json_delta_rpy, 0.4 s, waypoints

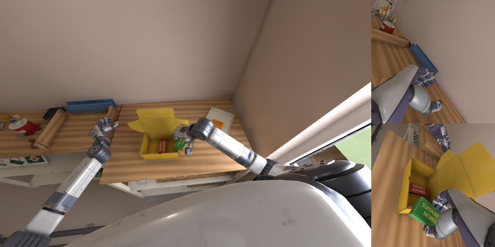R 450 -107 132, 11 -10 -99, 69 72 0, 48, tips 15 13 124, 21 76 125, 4 76 125, -12 76 122, -27 72 109. L 666 243 181, 77 -58 -26, -60 -80 0, 44, tips 15 -17 125, 21 -76 125, 4 -76 126, -13 -77 121, -27 -79 109. Base. Head -18 53. Camera 121 -22 739, 57 -18 -80, -30 -95 0

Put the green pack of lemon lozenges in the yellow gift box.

{"right": {"position": {"x": 53.0, "y": 120.2, "z": -13.7}, "rotation": {"roll": 0.2, "pitch": 0.2, "yaw": 29.7}, "grip": 0.34, "thumb": {"thumb_x": 0.4, "thumb_y": 9.7, "thumb_z": -0.9}, "index": {"index_x": -0.1, "index_y": -4.3, "index_z": -0.4}, "middle": {"middle_x": 0.1, "middle_y": -3.3, "middle_z": -0.8}, "ring": {"ring_x": -1.0, "ring_y": -1.0, "ring_z": 0.0}, "little": {"little_x": 0.0, "little_y": -0.2, "little_z": 0.0}}, "left": {"position": {"x": -0.3, "y": 0.0, "z": 0.2}, "thumb": {"thumb_x": -0.1, "thumb_y": 0.4, "thumb_z": 0.5}, "index": {"index_x": -0.1, "index_y": 0.1, "index_z": 0.0}, "middle": {"middle_x": 0.0, "middle_y": -0.1, "middle_z": 0.0}, "ring": {"ring_x": 0.0, "ring_y": 0.6, "ring_z": 0.4}}, "head": {"pan": -0.1, "tilt": 0.0}}
